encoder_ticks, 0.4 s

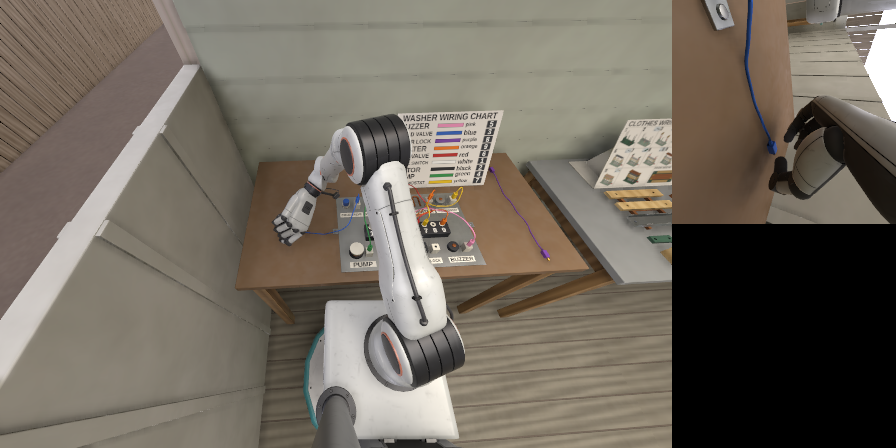R joints -19 45 96 22 97 122, 461 368 27, -1 76 -64, -100 -2 0, 17, tips 24 39 154, 24 93 156, 9 62 105, -14 57 94, -30 55 84. Torso joints 537. Base. Head 0 56. Camera 12 158 751, 55 0 -83, 0 -100 0
1830,2563,3137,2296,3150,3439,17,24,39,154,24,93,156,9,62,105,-14,57,94,-30,55,84,537,0,0,2048,2048,2690

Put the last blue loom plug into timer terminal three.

1831,2594,3127,2307,3132,3429,10,25,43,154,25,86,156,9,61,104,-14,57,94,-30,56,84,537,0,0,2048,2048,2690
